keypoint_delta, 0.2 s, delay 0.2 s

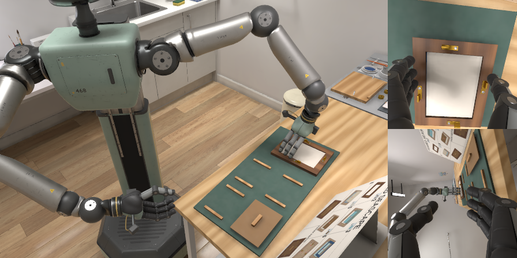R -120 765 592, 97 10 20, -11 99 0, 49, tips 0 -34 145, 23 33 147, 0 33 147, -23 33 147. L 370 852 926, -15 98 15, 67 -1 74, 121, tips 0 70 144, 23 -69 146, 0 -68 146, -23 -69 146. Base. Camera 904, -4 63 78, 100 6 0

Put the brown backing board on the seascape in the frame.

R500500500500495500499504500t500500500i500500500m500500500r500500500 L479473468517504479492499520t500498500i500502500m500502500r500502500 B500500500
